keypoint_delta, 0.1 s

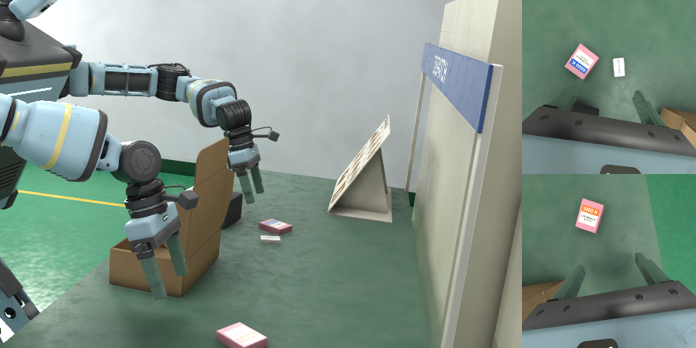R -114 442 994, 34 94 -6, -23 2 -97, 90. L 24 438 1560, 34 94 -7, -24 1 -97, 90. Base. Camera 552, 2 24 97, 100 -9 0

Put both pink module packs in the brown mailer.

R505502500498501500498501500 L504503500498500499498500499 B534501514
